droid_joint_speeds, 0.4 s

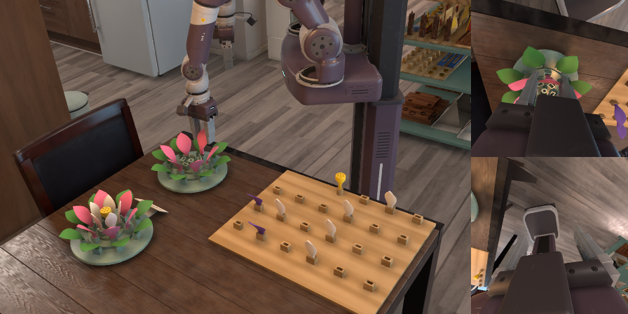R joints -11 5 24 126 0 26 11, 323 -137 211, 0 0 -100, 0 -100 0, 94. L joints -2 28 33 102 0 18 -125, 401 175 99, -2 0 -100, -80 60 1, 44. Torso joints 710. Base. Camera 239 1498 872, 5 -84 -54, -100 -1 -7

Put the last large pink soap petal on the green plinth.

[0.00, 0.00, 0.00, 0.00, 0.00, 0.00, 0.00, 0.00, 0.00, 0.10, 0.03, -0.06, 0.00, -0.07, 0.00, 0.64, 0.000, 0.000, 0.000, 0.000]
